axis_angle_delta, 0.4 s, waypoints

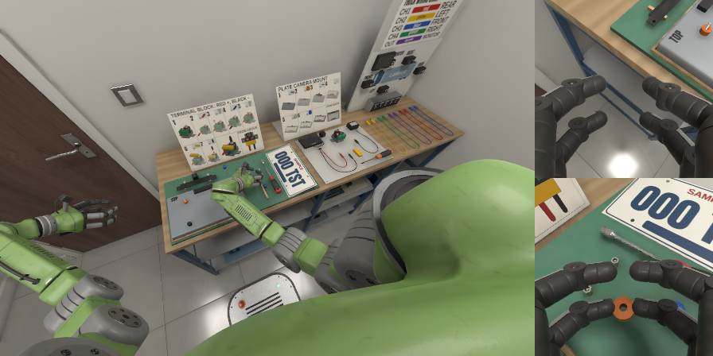R 589 -170 78, 53 -65 -54, -78 -63 0, 9, tips 18 -12 130, 18 12 130, -18 14 132, -18 -16 132. L 591 410 150, 45 -54 -71, -77 -64 0, 30, tips 18 23 147, 18 -23 147, -18 -23 147, -18 23 147. Base. Camera 99 -27 773, 52 -22 -82, -39 -92 0

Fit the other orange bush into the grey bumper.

right position: -0.3 9.8 1.0; rotation: 0.07 0.04 -1.00 4.9; thumb: 0.0 0.0 -0.1; index: 0.0 0.0 0.0; middle: 0.0 -0.9 -0.6; ring: 0.0 1.0 -0.5
left position: 0.1 0.1 -0.1; rotation: -0.65 0.72 -0.24 0.1; thumb: 0.0 0.0 0.0; index: 0.0 0.0 0.0; middle: 0.0 0.0 0.0; ring: 0.0 0.0 0.0
base: 0.0 0.0 0.0
